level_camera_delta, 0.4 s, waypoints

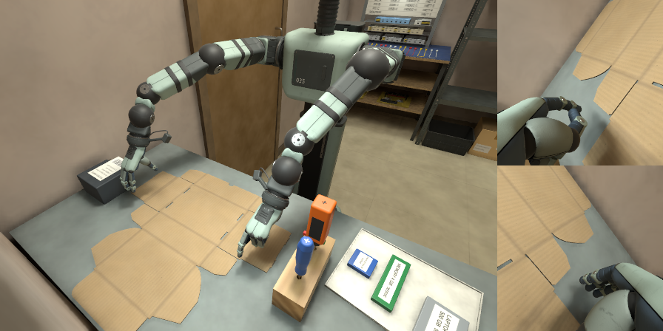R -347 516 612, 9 98 15, -53 18 -83, 81, tips 13 -10 103, 18 89 104, 3 90 105, -11 90 102. L 12 535 380, -1 100 0, 62 0 79, 0, tips 27 -66 79, 25 -92 102, 5 -33 54, -9 -32 50. Base. Camera 1391, -1 61 79, 100 2 0

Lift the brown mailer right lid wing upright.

R496537497500500501500t500500500 L500528500500500500500t500500501i500500500m500500500r500500501 B500500500
